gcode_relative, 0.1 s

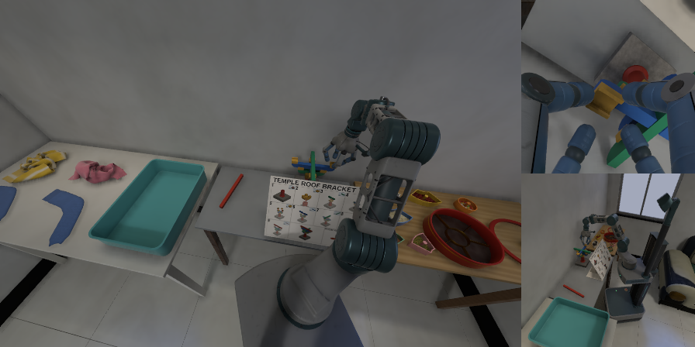R 500 -352 983, 8 6 -99, 54 84 9, 44, tips 0 -32 157, 32 0 157, 0 32 158, -32 0 157. Base. Head -15 48. Camera 16 142 1552, 65 -17 -74, -26 -97 0

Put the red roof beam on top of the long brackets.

G91 G1 X4.9 Y18.1 Z3.8 A0.1 B0.5 C-1.0 S44.3
